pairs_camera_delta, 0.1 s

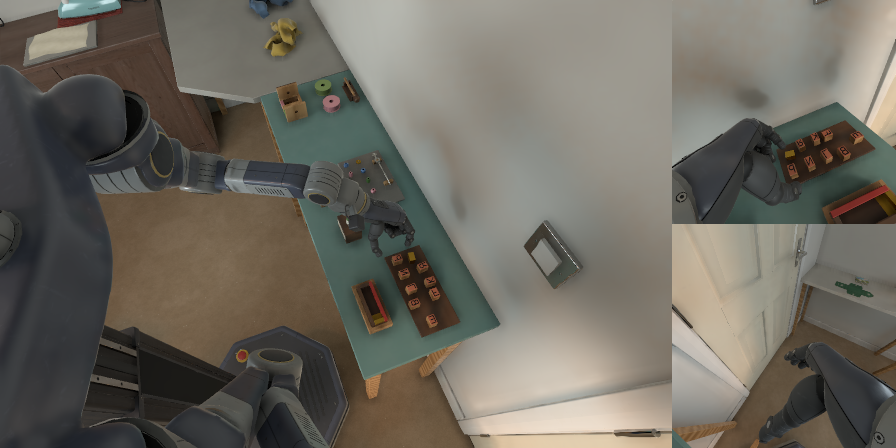R 140 370 487, 37 9 93, 51 82 -28, 96, tips 15 -12 123, 21 106 124, 4 106 125, -13 107 122, -28 104 102. L 130 51 836, 21 76 61, -94 33 -8, 35, tips 15 -12 124, 15 -81 125, 6 -43 74, -10 -40 66, -21 -39 60. Base. Camera 855, -8 -50 -86

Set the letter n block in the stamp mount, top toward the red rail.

R: position x=+0 y=+0 z=+0 | L: position x=+2 y=+5 z=+10 rotation rx=-0.4 ry=-1.2 rz=+0.0 grip=-14 thumb thumb_x=+0 thumb_y=-10 thumb_z=+0 index index_x=+0 index_y=+11 index_z=+0 middle middle_x=+0 middle_y=+0 middle_z=+0 ring ring_x=+0 ring_y=+0 ring_z=+0 little little_x=+1 little_y=+0 little_z=+0 | base forward=+0 left=+0 turn_left=+0.0
